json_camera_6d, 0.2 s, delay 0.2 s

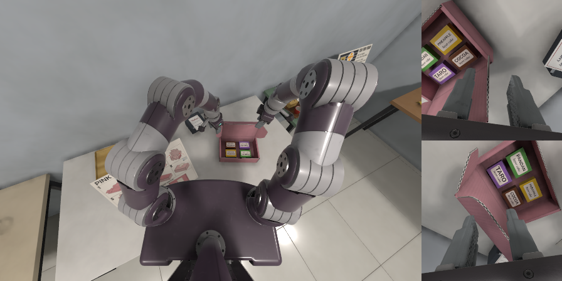R 251 -94 726, -9 36 93, -37 85 -37, 38. L 25 -67 787, 11 39 91, -65 -67 36, 43. Base. Head 0 60. Camera 869, 0 -50 -87
{"right": {"position": [0.251, -0.094, 0.726], "rotation": [0.926, 0.374, -0.057, -0.367, 0.853, -0.370], "gripper": 0.038}, "left": {"position": [0.025, -0.067, 0.787], "rotation": [-0.749, 0.638, -0.179, -0.652, -0.665, 0.363], "gripper": 0.043}, "base": [0.000, 0.000, 0.000], "head": [0.000, 1.045]}

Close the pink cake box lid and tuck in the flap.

{"right": {"position": [0.335, -0.092, 0.756], "rotation": [0.971, 0.226, 0.083, -0.185, 0.921, -0.342], "gripper": 0.055}, "left": {"position": [0.007, -0.088, 0.797], "rotation": [-0.968, 0.229, 0.106, -0.174, -0.909, 0.378], "gripper": 0.053}, "base": [0.000, 0.000, 0.000], "head": [0.001, 1.046]}
